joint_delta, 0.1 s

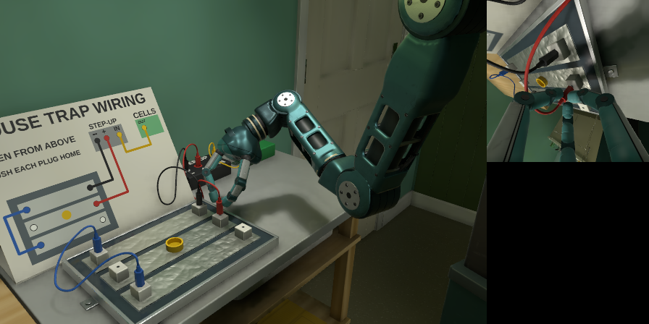R joints -1 11 106 61 -92 157, 406 177 79, -29 53 -80, -63 -73 -26, 13, tips 0 -17 151, 8 4 148, -15 9 152. Torso joints 711. Camera -305 535 510, 80 -46 -40, -50 -87 0

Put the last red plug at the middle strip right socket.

R436494582372487525512t500496501i510505504m497502501
